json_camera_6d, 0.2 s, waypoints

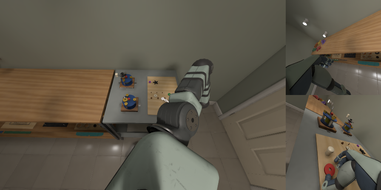R 207 132 781, -19 70 69, -69 -59 41, 26, tips 13 12 91, 13 66 91, 5 37 63, -8 34 56. L -535 201 240, 0 57 82, 81 48 -34, 81, tips 13 10 103, 18 -89 104, 3 -89 105, -11 -90 102. Base. Head -54 55. Camera 735, 0 -57 -82
{"right": {"position": [0.207, 0.132, 0.781], "rotation": [-0.698, 0.399, -0.595, -0.691, -0.592, 0.415], "gripper": 0.026, "thumb": [0.013, 0.012, 0.091], "index": [0.013, 0.066, 0.091], "middle": [0.005, 0.037, 0.063], "ring": [-0.008, 0.034, 0.056]}, "left": {"position": [-0.535, 0.201, 0.240], "rotation": [0.586, -0.664, 0.464, 0.810, 0.480, -0.336], "gripper": 0.081, "thumb": [0.013, 0.010, 0.103], "index": [0.018, -0.089, 0.104], "middle": [0.003, -0.089, 0.105], "ring": [-0.011, -0.090, 0.102]}, "base": [0.000, 0.000, 0.000], "head": [-0.945, 0.961]}

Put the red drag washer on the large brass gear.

{"right": {"position": [0.208, 0.138, 0.791], "rotation": [-0.694, 0.406, -0.595, -0.697, -0.587, 0.412], "gripper": 0.026, "thumb": [0.013, 0.012, 0.091], "index": [0.013, 0.066, 0.091], "middle": [0.005, 0.037, 0.063], "ring": [-0.009, 0.034, 0.056]}, "left": {"position": [-0.535, 0.202, 0.240], "rotation": [0.586, -0.665, 0.463, 0.810, 0.481, -0.335], "gripper": 0.081, "thumb": [0.013, 0.010, 0.103], "index": [0.018, -0.089, 0.104], "middle": [0.003, -0.089, 0.105], "ring": [-0.011, -0.090, 0.102]}, "base": [0.000, 0.000, 0.001], "head": [-0.935, 0.959]}
